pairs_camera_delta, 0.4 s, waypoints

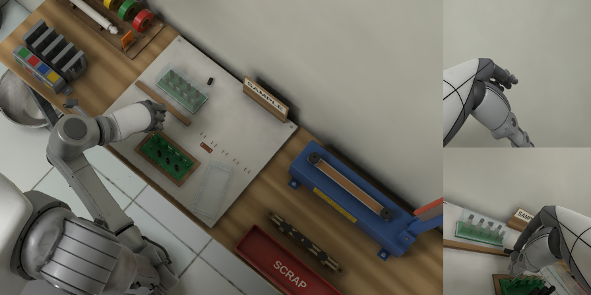R -153 -63 1706, 38 11 92, 85 -44 -30, 0, tips 18 43 123, 19 60 123, 7 48 68, -11 46 61. L -320 -323 1123, 95 16 25, -17 98 2, 104, tips 9 10 133, 25 -112 135, 7 -113 135, -11 -113 131. Camera 1665, 1 -32 -95

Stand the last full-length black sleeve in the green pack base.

R: position x=-4 y=+13 z=-10 rotation rx=-14.0 ry=+10.4 rz=-24.9 thumb thumb_x=+0 thumb_y=+7 thumb_z=-3 index index_x=+1 index_y=-5 index_z=-2 middle middle_x=+0 middle_y=+0 middle_z=+0 ring ring_x=-1 ring_y=+1 ring_z=-1 | L: position x=+0 y=+0 z=+0 rotation rx=+0.1 ry=+0.0 rz=+0.0
